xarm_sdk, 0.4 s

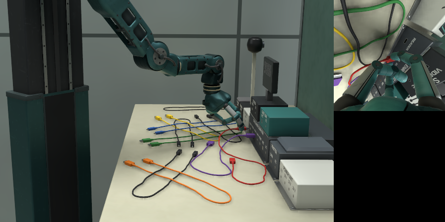R 245 522 41, 54 36 -76, 65 40 65, 25, tips 0 30 107, 10 6 148, -17 10 153. Base. Camera 1123 -859 480, -64 73 -23, 75 66 1
arm.set_servo_cartesian([245.0, 522.5, 41.0, 139.6, -0.8, 122.3])
arm.set_gripper_position(143)
arm.move_thumb(0.0, 29.9, 106.6)
arm.move_index(10.4, 6.0, 148.4)
arm.move_middle(-17.5, 10.1, 153.2)
base.move(0.0, 0.0, 0.0)

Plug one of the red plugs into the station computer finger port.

arm.set_servo_cartesian([255.0, 530.9, 28.8, 139.8, -0.9, 122.4])
arm.set_gripper_position(58)
arm.move_thumb(0.0, 29.8, 107.2)
arm.move_index(-3.3, -1.8, 138.6)
arm.move_middle(-1.8, 1.3, 145.6)
base.move(-0.1, 0.0, 0.0)
